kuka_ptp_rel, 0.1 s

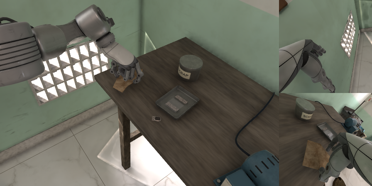R joints 68 79 -90 75 71 -86 127, 593 -717 49, 0 0 -100, -35 -94 0, 37, tips 13 14 127, 16 87 126, 7 48 70, -11 46 62. L joints 39 -6 -39 109 -8 -115 47, 570 -54 79, 0 0 -100, -100 0 0, 104, tips 9 10 133, 25 -112 135, 6 -113 135, -11 -113 131. Torso joints 585. Camera -2 -846 600, 69 9 -72, 16 -99 2

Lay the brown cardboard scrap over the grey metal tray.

R: PTP_REL {A1 -0.56, A2 1.44, A3 0.04, A4 0.12, A5 -1.02, A6 2.46, A7 -3.37}
R: GRIP(21.9)
L: PTP_REL {A1 0.01, A2 -0.03, A3 -0.05, A4 0.03, A5 -0.05, A6 -0.05, A7 0.02}
